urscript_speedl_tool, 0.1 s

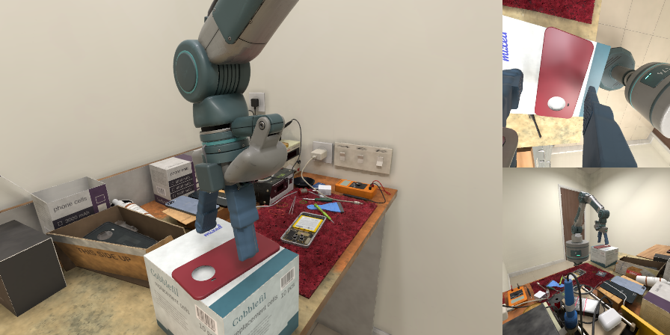R -21 247 359, 12 98 -14, 67 -18 -72, 90. Camera 442, -2 33 94, 100 5 0

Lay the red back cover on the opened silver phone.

speedl(in_tool([-0.001, -0.005, 0.020, 0.00, 0.00, 0.00]), a=5)
rq_move(1)
